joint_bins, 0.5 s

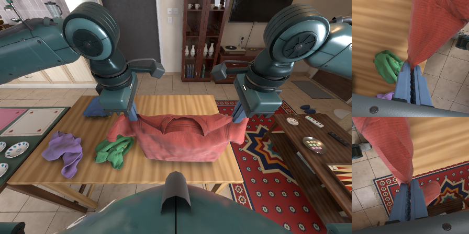R joints 96 50 -74 128 97 -102 -12, 365 -170 1176, 17 0 -99, 99 0 17, 4. L joints 98 39 -76 124 96 -101 -5, 370 120 1177, 17 0 -99, -99 0 -17, 3. Torso joints 500. Base. Head 0 45. Camera 111 0 1431, 71 0 -71, 0 -100 0

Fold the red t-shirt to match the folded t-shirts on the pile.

154 136 141 161 165 122 161 14 152 126 140 159 161 124 167 0 128 128 128 128 128 128
